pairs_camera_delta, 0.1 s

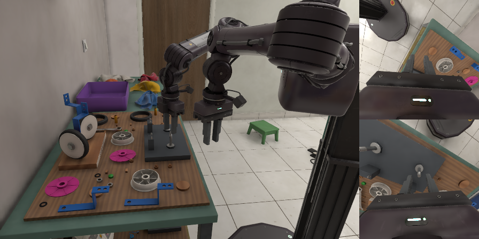R -37 35 953, -3 92 40, 63 33 -70, 36. L 95 58 739, -2 92 40, -83 21 -52, 24. Base. Camera 531, 2 -92 -40

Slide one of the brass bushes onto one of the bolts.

R: position x=+0 y=-11 z=-5 rotation rx=+0.0 ry=+0.0 rz=-0.2 | L: position x=+0 y=+0 z=+0 rotation rx=-0.1 ry=+0.0 rz=+0.0
